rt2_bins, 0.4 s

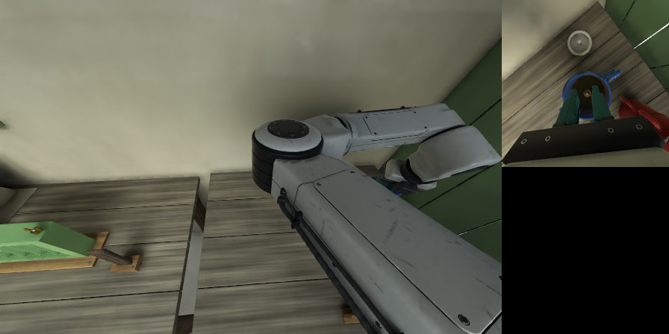R 730 -271 224, 29 -20 -94, -56 -83 0, 26. Base. Head -10 50. Camera 518 182 653, 63 -11 -77, -17 -98 0

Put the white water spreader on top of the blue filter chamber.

0 170 99 135 127 123 160 185 128 128 128 128 128
